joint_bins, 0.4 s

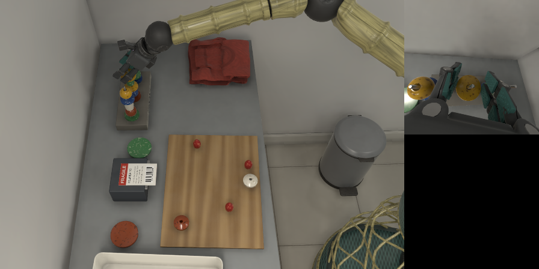R joints 112 26 51 57 -78 -45 34, 1120 -290 179, 61 -3 -79, -6 -100 0, 53. Torso joints 584. Base. Camera 688 595 1234, 10 -54 -84, -98 -18 -1

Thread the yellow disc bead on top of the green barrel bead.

128 128 128 128 128 128 128 146 128 128 128 128
